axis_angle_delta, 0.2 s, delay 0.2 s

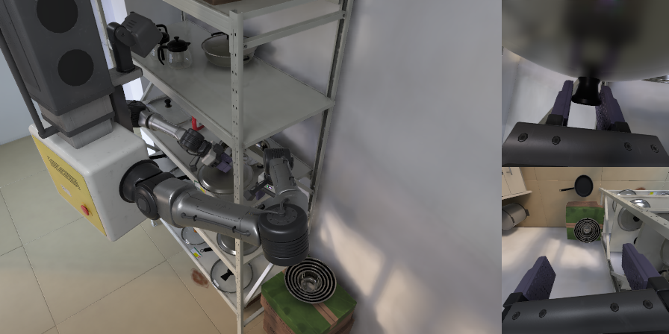R 336 -394 638, 0 0 -100, 0 100 0, 94. L 469 -65 523, 45 -62 -65, 81 59 0, 34. Base. Camera -324 -844 1484, 58 48 -66, 65 -76 1

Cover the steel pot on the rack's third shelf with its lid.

right position: 0.0 0.0 0.0
left position: 9.5 3.5 -0.2; rotation: 0.00 0.01 1.00 12.8; gripper: 0.0
base: 0.0 0.0 0.0
